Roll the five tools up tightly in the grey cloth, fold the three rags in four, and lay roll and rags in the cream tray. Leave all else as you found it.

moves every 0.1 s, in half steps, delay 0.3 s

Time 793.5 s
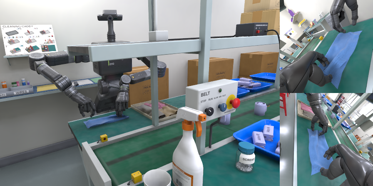C516 R418604509505600499598495481035t515522624i523572625m506572625r490540566l478540559e336529556 L464613528499599485512515598035t515478624i524428626m506427625r490459565l478461559e533558604

L499468502t500499499e504480493
L500470500e504480493
L501476503e503484495
L501486503
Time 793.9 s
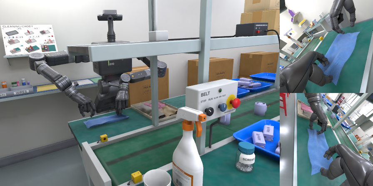C516 R419604509505600499598495481035t515522624i523572625m506572625r490540566l478540559e336529556 L463610530499599485512515598038t516480625i524428626m506427625r490459565l478461559e534557603

hold
hold
hold
L504498497504498500500
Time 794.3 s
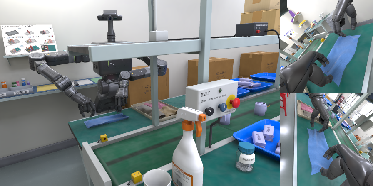C516 R418604509505600499598495481035t515522624i523572625m506572625r490540566l478540559e336529556 L463606530499599485512515598036t516479624i524428626m506427625r490459565l478461559e535554603

L508500493511494501500
L514500487518488500500
R502498501 L520502483523486498500
L521502481526486498500
L521502481525484499500
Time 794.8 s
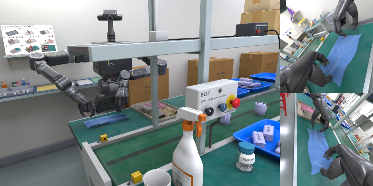C516 R418604509505600499598495481035t515522624i523572625m506572625r490540566l478540559e336529556 L464606529499599490509510599036t516479624i524428626m506427625r490459565l478461559e533553601

L517504484523486498500
L514508489519488498500
L508512493
L505518498504498500500
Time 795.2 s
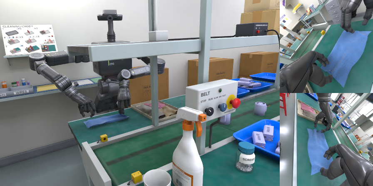C516 R419604508505600499598495481035t515522624i523572625m506572625r490540566l478540559e336529556 L468607525499600507498493600036t516479624i524428626m506427625r490459565l478461559e528550597

L502522501
L502520501
L505510496
L507502490
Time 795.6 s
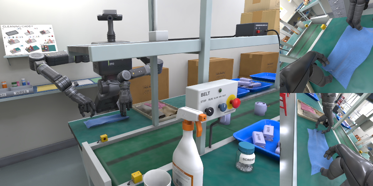C516 R419604509505600499598495481035t515522624i523572625m506572625r490540566l478540559e336529556 L470611524500599515495485599036t516479624i524428626m506427625r490459565l478461559e526552597

L511500488
L512500486
L512498486
L512498486e496492494
